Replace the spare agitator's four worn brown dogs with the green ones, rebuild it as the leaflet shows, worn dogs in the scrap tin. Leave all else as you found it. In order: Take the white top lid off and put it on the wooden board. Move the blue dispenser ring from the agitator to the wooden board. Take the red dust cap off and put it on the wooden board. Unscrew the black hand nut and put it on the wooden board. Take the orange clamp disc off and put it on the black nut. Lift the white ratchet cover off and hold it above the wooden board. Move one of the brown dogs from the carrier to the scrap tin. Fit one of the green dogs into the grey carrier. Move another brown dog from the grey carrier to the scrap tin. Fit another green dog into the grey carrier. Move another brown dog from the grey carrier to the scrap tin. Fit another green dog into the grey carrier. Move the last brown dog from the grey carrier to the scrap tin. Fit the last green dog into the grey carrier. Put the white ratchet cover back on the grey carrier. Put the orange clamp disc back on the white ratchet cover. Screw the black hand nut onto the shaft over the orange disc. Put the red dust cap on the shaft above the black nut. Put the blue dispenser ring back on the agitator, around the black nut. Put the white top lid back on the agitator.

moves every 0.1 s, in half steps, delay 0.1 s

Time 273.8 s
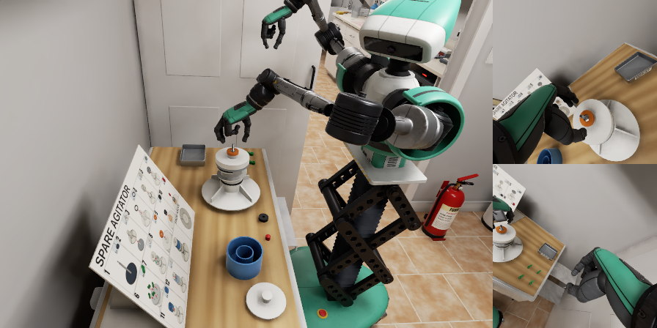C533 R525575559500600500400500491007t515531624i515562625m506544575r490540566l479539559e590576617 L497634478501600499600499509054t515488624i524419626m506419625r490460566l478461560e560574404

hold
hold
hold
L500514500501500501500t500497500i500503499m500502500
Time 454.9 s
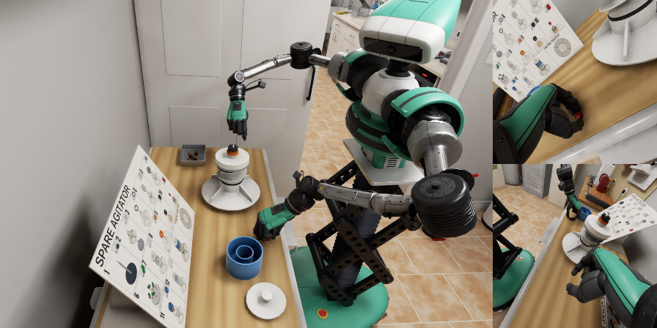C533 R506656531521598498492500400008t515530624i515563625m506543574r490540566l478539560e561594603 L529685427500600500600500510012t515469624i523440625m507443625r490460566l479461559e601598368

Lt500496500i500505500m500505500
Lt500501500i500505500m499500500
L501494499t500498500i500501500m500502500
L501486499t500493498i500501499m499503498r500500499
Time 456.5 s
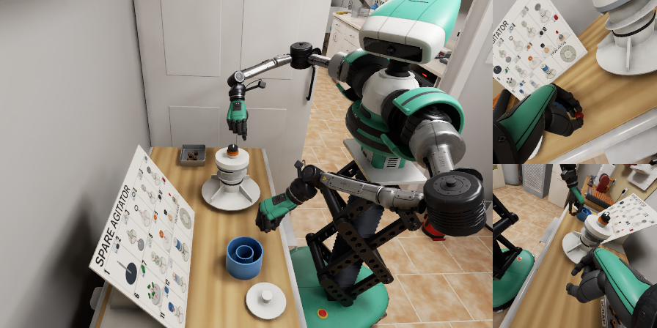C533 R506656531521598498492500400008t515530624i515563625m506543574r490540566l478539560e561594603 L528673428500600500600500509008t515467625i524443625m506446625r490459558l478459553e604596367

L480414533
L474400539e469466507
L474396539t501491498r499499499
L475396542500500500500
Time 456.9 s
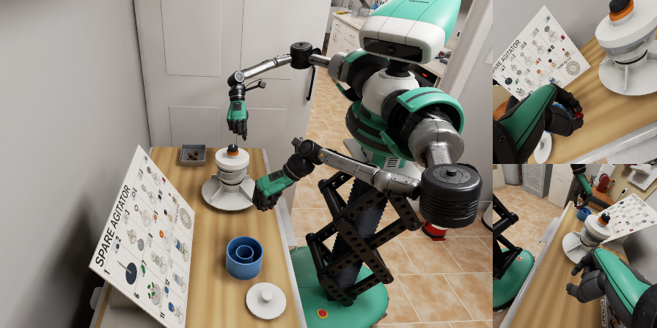C533 R506657532521598498492500400008t515530624i515563625m506543574r490540566l478539560e561594603 L523652435500600500600500509007t515467625i524443625m506446626r490458557l478458552e599590369

L473398546
L466404553t500492498
L461414562
L454428572e427454546
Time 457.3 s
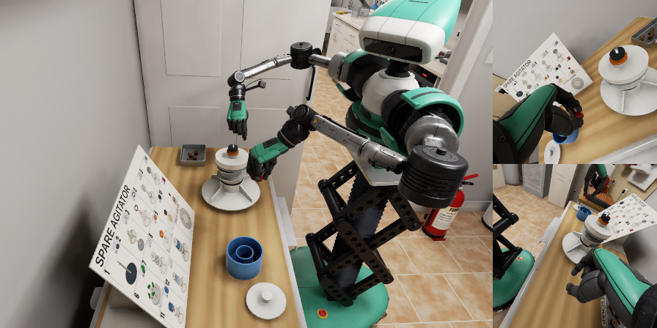C533 R506656531521598498492500400008t515530624i515563625m506543574r490540566l478539560e561594603 L517636445500600499600500509007t515466625i524443625m506446626r490458557l478458552e588583374

L450444582e420458559
L445462591501500501500e417464571
L442482594e421476576
L441492593e426484582
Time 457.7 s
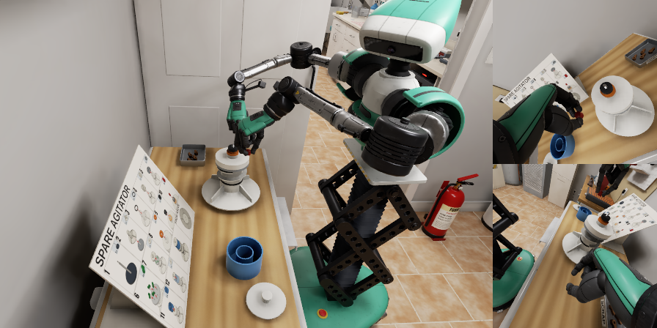C533 R506657531521598498492500400008t515530624i515563625m506543574r490540566l478539560e561594603 L507628462501600500600499509007t515466625i524443625m506446626r490458557l478458552e571575388

L444500590t501491497i498505498m500504498e433492583
L457508572t501490497i498506498r500499499l500500499
L472518545t501489496
L488524519
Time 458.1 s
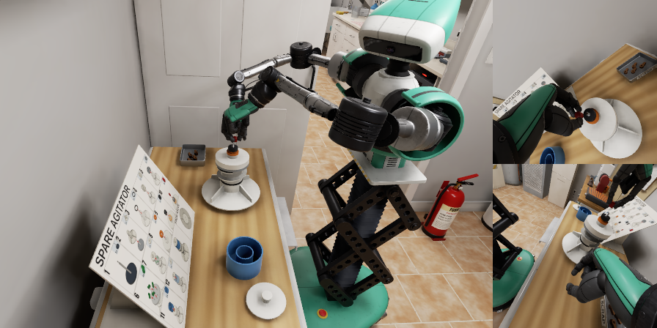C533 R505657532521598498492500400008t515530624i515563625m506543574r490540566l478539560e561594603 L498629477501600500600499509007t515466625i523442625m506446625r490457557l478458552e561575402

L496514504t501491497
Lt501493498i499505498m500503499
Ll501500500
Lr500500501
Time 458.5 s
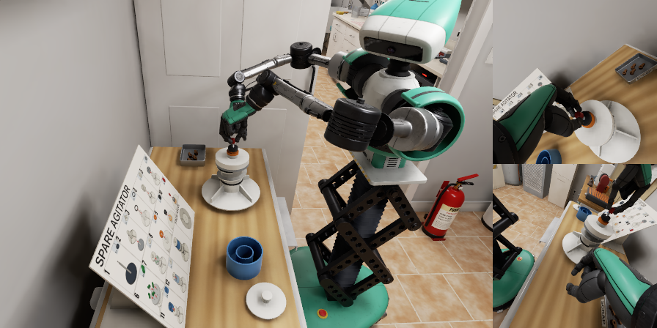C533 R506656531521598498492500400008t515530624i515563625m506543574r490540566l478539560e561594603 L497631477500600500600500509008t515466624i523442625m506445626r490457556l478458551e560576403

hold
L503500500
L504498498
L504500498
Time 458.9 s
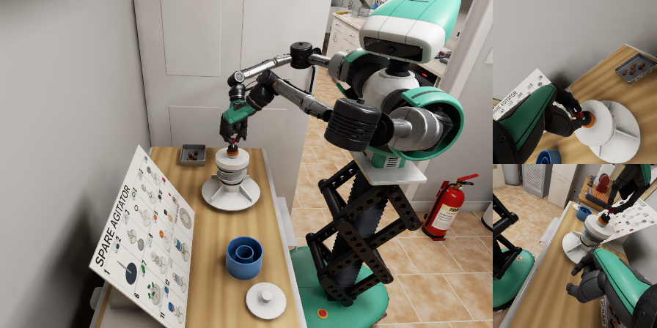C533 R505656532521598498492500400008t515530624i515563625m506543574r490540566l478539560e561594603 L497631477500600500600500509008t515466624i523442625m506445626r490457557l478458552e560576402

L501502499
L500508500
L500510500
hold
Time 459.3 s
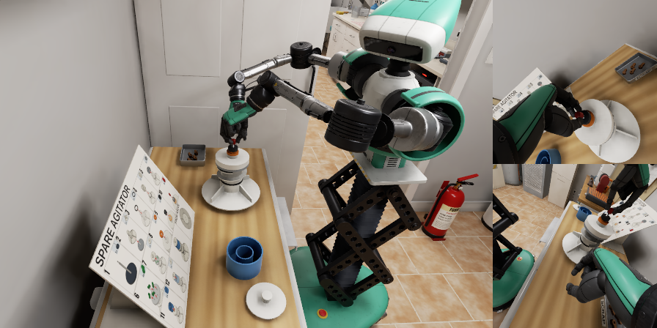C533 R506656532521598498492500400008t515530624i515563625m506543574r490540566l478539560e561594603 L497632477500600500600500509008t515466624i523442625m506445626r490457557l478458552e560576402

hold
L500500500
hold
hold
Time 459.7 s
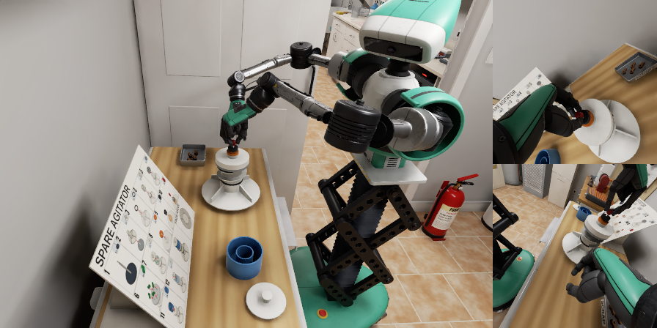C533 R506656532521598498492500400008t515530624i515563625m506543574r490540566l478539560e561594603 L497633477500600500600500509008t515466624i523442625m506445626r490457557l478458552e560576402

Lt501488496i499507497m500505497r500501500l500501501
L500500500t501481494i498511497m500508496
L501502501t502481493i498511496m500509496r500500499l501500500
L501504501l500499499
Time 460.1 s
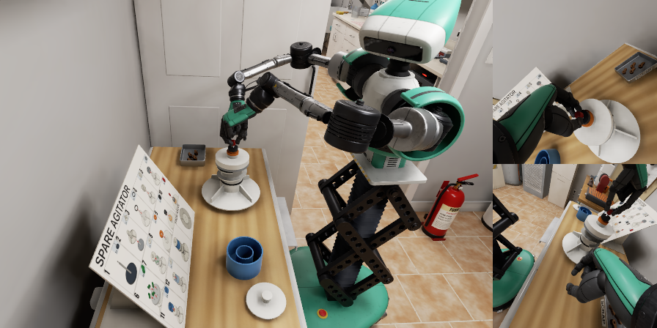C533 R506656532521598498492500400008t515530624i515563625m506543574r490540566l478539560e561594603 L497633477500600500600500509006t515466624i524442626m507446625r490458557l478459552e560577402

L500510500m499508496
L500514500
L501514501
L500518500t502478491i498512495m499509496
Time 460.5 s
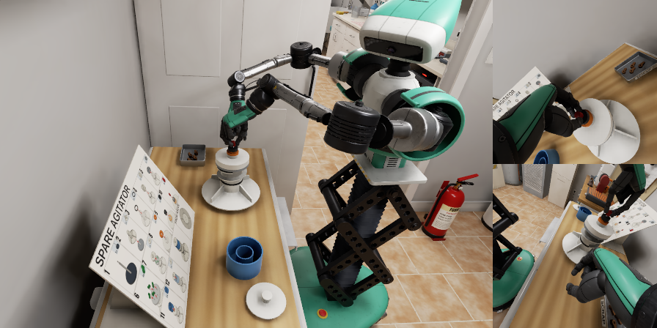C533 R506656531521598498492500400008t515530624i515563625m506543574r490540566l478539560e561594603 L497634477500600500600500510006t515466624i523443625m506447625r490457557l478458551e560577402

L500518500t502475490i498513494m499510495
Lt503474489i497514494
L500508500r500499499
L500500500
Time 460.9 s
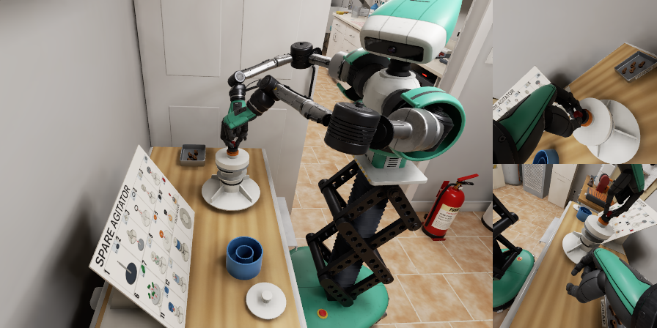C533 R506656531521598498492500400008t515530624i515563625m506543574r490540566l478539560e561594603 L498635477500600500600500510004t514465623i523443625m505448624r490457556l478458551e560578402

L500494500
L500490500
hold
hold
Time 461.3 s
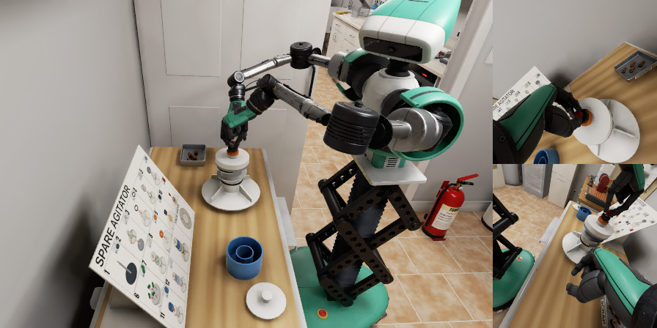C533 R505656531521598498492500400008t515530624i515563625m506543574r490540566l478539560e561594603 L498634477500600500600500509004t514465623i523442625m505448625r490456556l478458551e560577402

hold
Lt503482494i498511496m500507496
Lt501497501i501489501m501495501r499500503l501501501
Lt502531503i503459498m501465502r499500530l502505513
Lt503556493i499435486m500436492r497468556l501493542
Lt501561485i498444484m499433484r497422548l495453552
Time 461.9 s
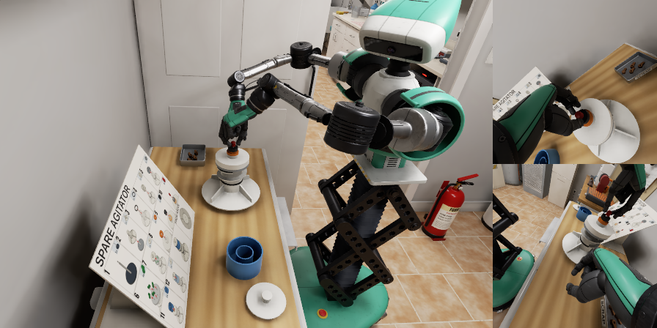C533 R506656531521598498492500400008t515530624i515563625m506543574r490540566l478539560e561594603 L498633477500600500600500509063t516489627i525406625m506416627r489458585l479464566e560577402

Lt499544483r498413521l488415522
Lt497523485i497488492m499482490l492425495
L500500500t500511492i498493495m499492494r501478491
Lr501493496l500489490
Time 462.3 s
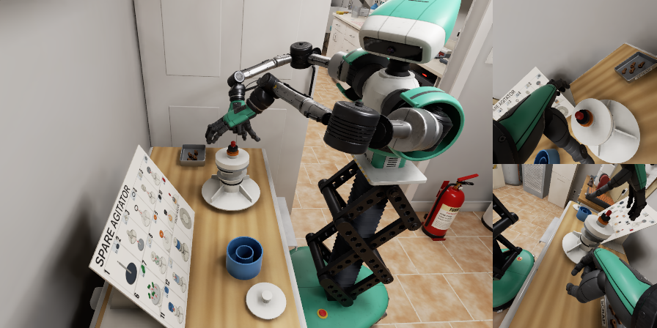C533 R505656532521598498492500400008t515530624i515563625m506543574r490540566l478539560e561594603 L497633477500600500600500509096t514535608i521373609m504372610r487372607l470381590e560577402

L500498500t501499501i500499500m500501501r500501501
L501480499t500492506i500507506m500509507r500507506l501503504
L501452496t500488509i500512510m500512510r500513510l502506507e508476497
L506448467t500488509i500513510m500511509r500511509l502507508e523474475
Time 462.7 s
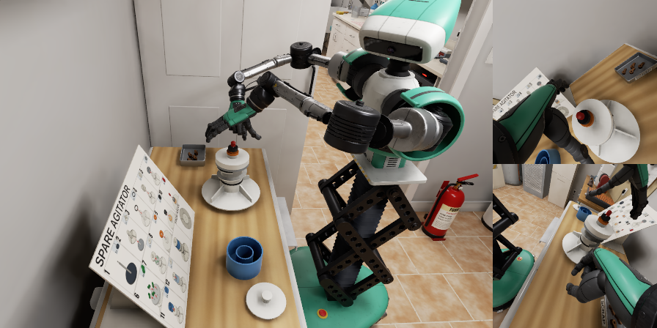C533 R505657532521598498492500400008t515530624i515563625m506543574r490540566l478539560e561594603 L497629477500600500600500509096t515530612i521377613m504378615r487377611l471381590e560575402

L512464429t500495504i500501500m500499499r500504503l501504503
L518486396t500505497i500499499m500499499r500501501l500501501
L517496385t500503497i500502501m500503501r500502501l500502502
L517508385t500501499m500505504e571518424
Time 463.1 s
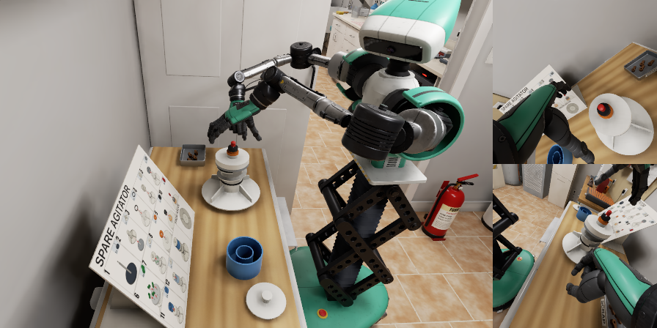C533 R506656531521598498492500400008t515530624i515563625m506543574r490540566l478539560e561594603 L500624460500600500600500509096t515528614i521380616m504380617r487382615l472385594e571576389

L517518388t500497501r500502501e575518431
L516530392t500496503
L516544395t500494504i500501501m500501501
L516556400t500488505i500507503m500504501
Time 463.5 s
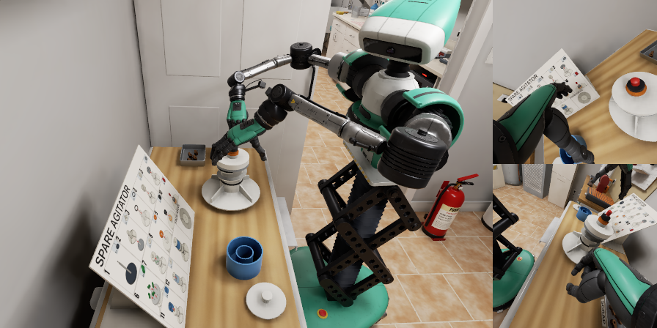C533 R506656532521598498492500400008t515530624i515563625m506543574r490540566l478539560e561594603 L503630438500600500600500509096t515523617i521385618m504384620r488384616l472387596e586581376

L515566405499500499500t500499500i500501500m500501500
L513574410
L513578416t500505498m500498499
L514580417t501502500i500498500e555524480
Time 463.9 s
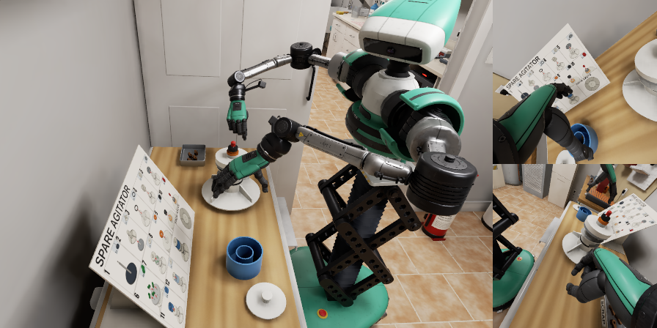C533 R506656531521598498492500400008t515530624i515563625m506543574r490540566l478539560e561594603 L506644420500600500600500509096t515521618i521386619m504385620r488384616l472387596e598589369

L514580417t501500500m500499500e550518484
L512578426t500499500
L511578439t499500500
L509570459
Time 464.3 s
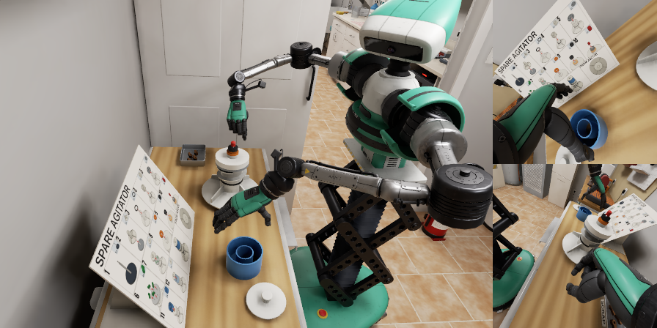C533 R506656531521598498492500400008t515530624i515563625m506543574r490540566l478539560e561594603 L508660405500600500600500509096t515521618i521385619m504384620r488384616l472387596e606592367

L504560479
L501538493
L500516500
hold
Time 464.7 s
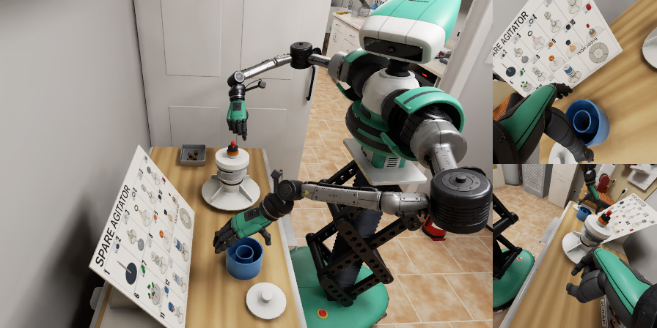C533 R505657531521598498492500400008t515530624i515563625m506543574r490540566l478539560e561594603 L509669402500600500600500509096t515522618i521385619m504384620r488384616l472387596e606594367

hold
hold
L504512498
L508526500
L508532500
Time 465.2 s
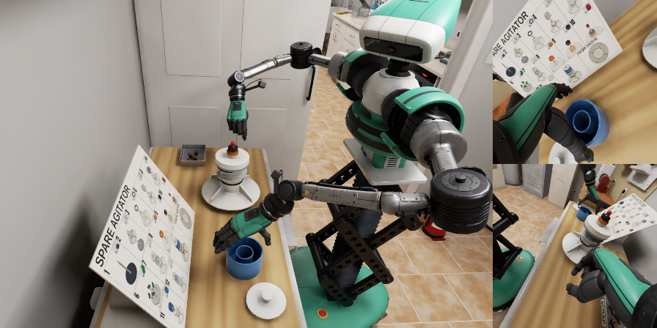C533 R506656532521598498492500400008t515530624i515563625m506543574r490540566l478539560e561594603 L509670402500600500600500509096t515522618i521385619m504384620r488384616l472387596e606595367

L504526501
L503522500
L500518500
L500512500
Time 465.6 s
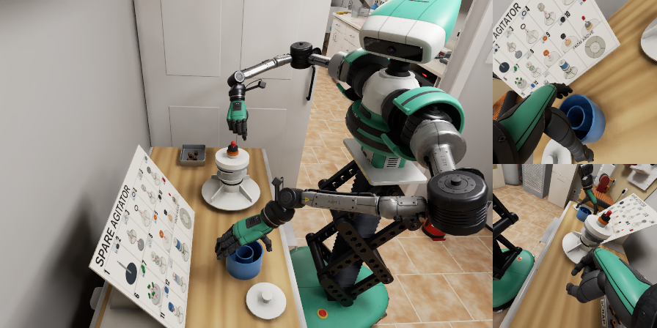C533 R506656531521598498492500400008t515530624i515563625m506543574r490540566l478539560e561594603 L510676402500600500600500509096t515522618i521385619m504384620r488384616l472387596e605596367

hold
L501500499
hold
hold
Lt500495503i500507504m500505503r500505503l500505503
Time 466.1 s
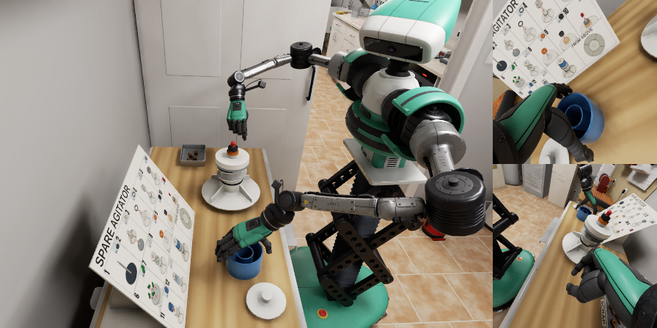C533 R506656531521598498492500400008t515530624i515563625m506543574r490540566l478539560e561594603 L510677402500600500600500509096t515522618i521385619m504384620r488384616l472387596e605596367

hold
Lt500495503i500507504m500505503r500505503l500504503
Lt501494503i500507503m500505503r500505503l500505504
Lt501495502i500506502m500505502r500505502
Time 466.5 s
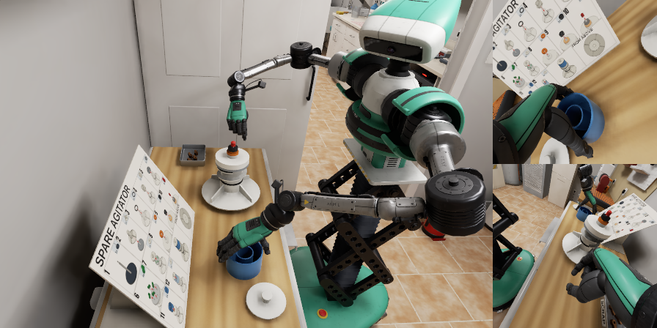C533 R506656531521598498492500400008t515530624i515563625m506543574r490540566l478539560e561594603 L510677402500600500600500509096t515516621i521392623m504390624r488390620l472392600e605596367

L500500500499502499500t500493503i500501501m500506502r500505502l500505503
Lt500498501m500506501r500505501l500504502
L500500500500500500500r500506500
Lm500505500l500500501
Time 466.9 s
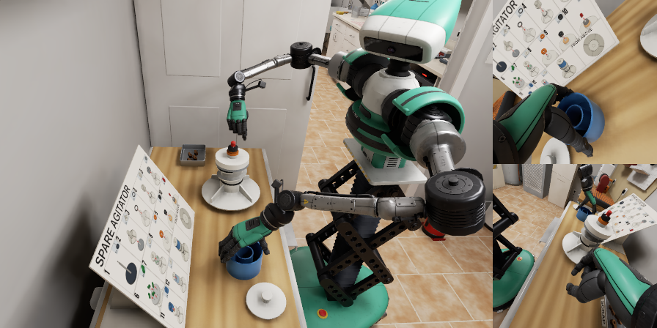C533 R506656532521598498492500400008t515530624i515563625m506543574r490540566l478539560e561594603 L510676402500600500600500509096t515516621i521391623m504397626r488397622l472399604e604596367

Lm500504500r500504500l500498499
Lm500504500r500505500l500499500
Lt500490503i500505502m500501500r500502500l500503502
L501494501t500479505i500511503m500503500
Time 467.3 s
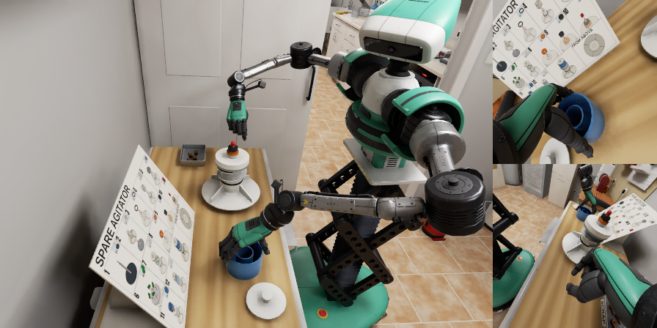C533 R506656531521598498492500400008t515530624i515563625m506543574r490540566l478539560e561594603 L510677402500600500600500509096t515516622i521392623m504399625r488402622l472398604e605596367

L501486501t501468506i500516505m500507501
L500474500t501469505i499517505m500509501
L499468499t500469504i499518504m500514500r500503500l500501500
L500462500t500471504i499521505r500506501l500502501
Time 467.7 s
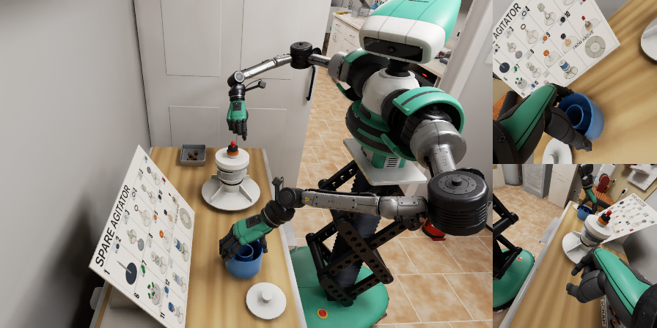C533 R505656531521598498492500400008t515530624i515563625m506543574r490540566l478539560e561594603 L510673402500600500600500509096t515510623i521394624m504399626r488401621l472402606e606595367

L501464501t500469504m500512500r500505501
L501476501t501467504i499518504
L500490500
hold
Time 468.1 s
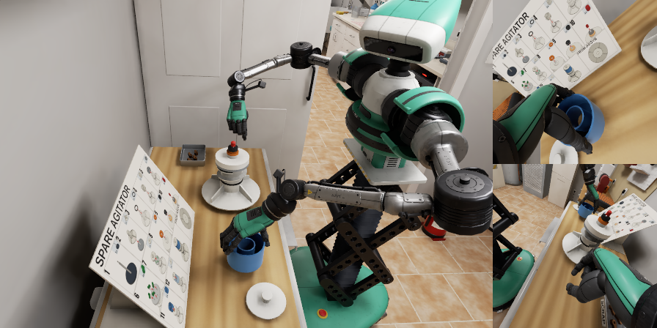C533 R506656531521598498492500400008t515530624i515563625m506543574r490540566l478539560e561594603 L510668402500600500600500509096t515512623i522395625m504402626r487404622l472404607e607594367

hold
L498474514
L494446530
L490418546e485476502
L491404554e479474505
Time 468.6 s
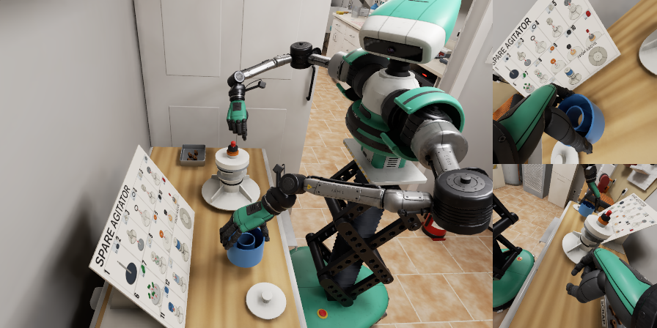C533 R506656531521598498492500400008t515530624i515563625m506543574r490540566l478539560e561594603 L509659407500600500600500509096t515512623i522396625m504402626r487404622l472404607e606592367

L489394558e475474507
L489394561501500499500e468474508
L489394561e462468514
L488398565e457462517
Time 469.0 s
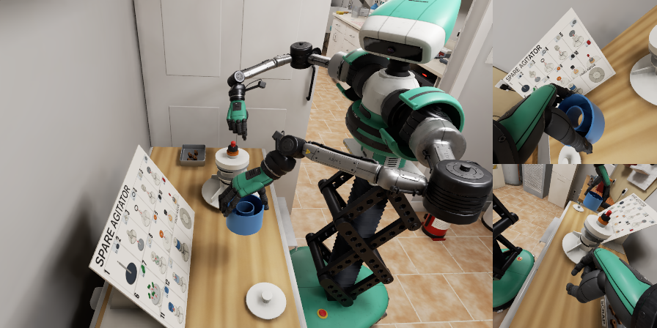C533 R505656532521598498492500400008t515530624i515563625m506543574r490540566l478539560e561594603 L507641417500600500600500509096t515512623i522396625m504402626r487404622l472404607e600587369

L486406574
L484414584501500501500
L483430597
L482444604t499467505i498517504m501509500r501501500
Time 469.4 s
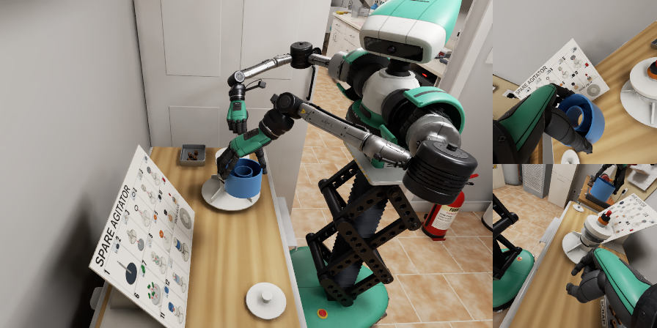C533 R506656531521598498492500400008t515530624i515563625m506543574r490540566l478539560e561594603 L505623432500600501600500509096t515512623i522396625m504402626r487404622l472404607e588579375

L480462612e421462561
L480476615e423460571
L480488618e428466575
L478494617e429476582
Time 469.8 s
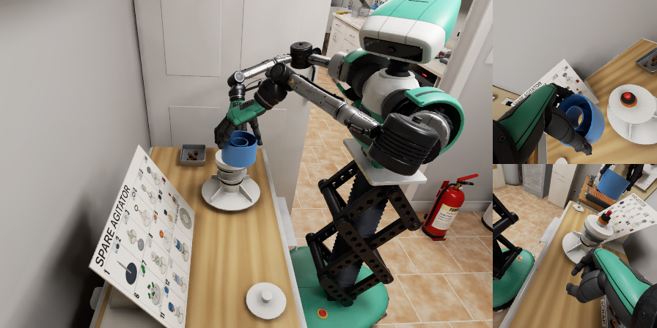C533 R505657531521598498492500400008t515530624i515563625m506543574r490540566l478539560e561594603 L501616455500600500600500509096t513513622i521396625m504401626r488404622l472404607e573572388

L480500612t502466505i498515503m501509500r500502500e436482583
L484504602
L490514570501500501500
L496528537
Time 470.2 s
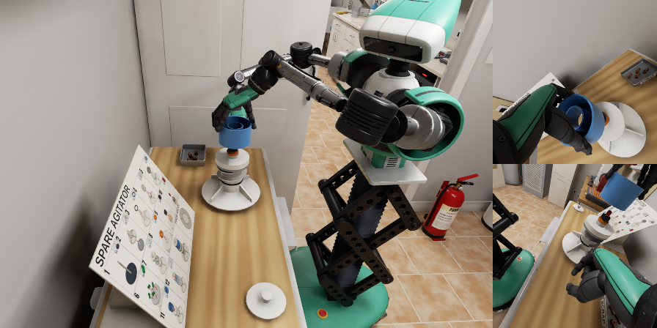C533 R505657532521598498492500400008t515530624i515563625m506543574r490540566l478539560e561594603 L497617478500600500600500509096t514513623i521395625m504401626r488404622l472404607e562569403

L499540510
L500542500
L500542497
L500538500
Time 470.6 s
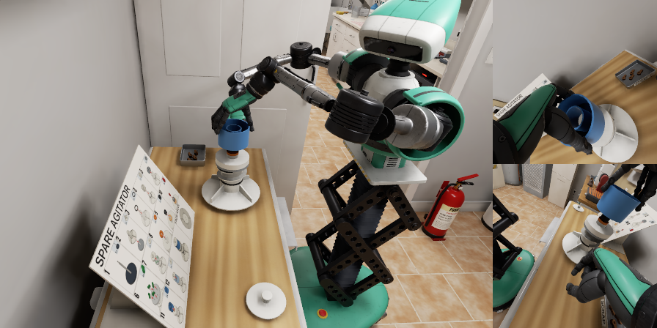C533 R506656531521598498492500400008t515530624i515563625m506543574r490540566l478539560e561594603 L497624479500600501600500509096t514513623i521395625m504401626r488404622l472404607e560573404

L501524501
hold
hold
hold
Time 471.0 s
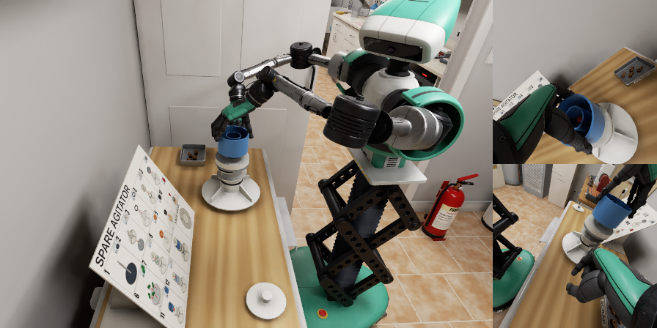C533 R506656531521598498492500400008t515530624i515563625m506543574r490540566l478539560e561594603 L497629479500600501600500509096t514513623i521395625m504401626r488404622l472404607e560575404

hold
L500502500499500499500
L499504499
L500506500
L500506500
L500506500
